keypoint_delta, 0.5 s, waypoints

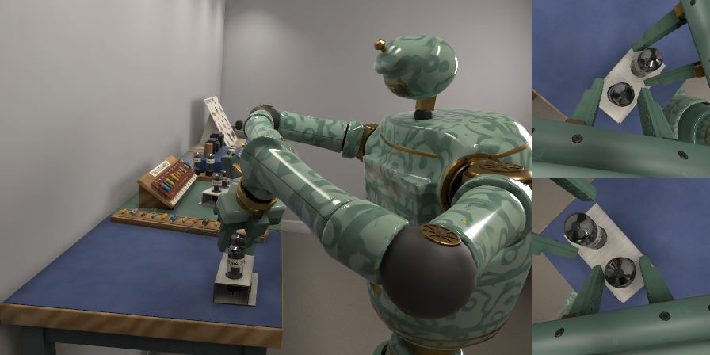R -28 343 782, -24 89 -39, -85 0 52, 43. L -33 308 717, -24 85 48, 88 -2 47, 43. Base. Camera 421, 2 24 97, 100 -8 0

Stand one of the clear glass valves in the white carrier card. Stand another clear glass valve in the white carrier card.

R520420530500500500500500500 L521430460498501500498499500 B500500500
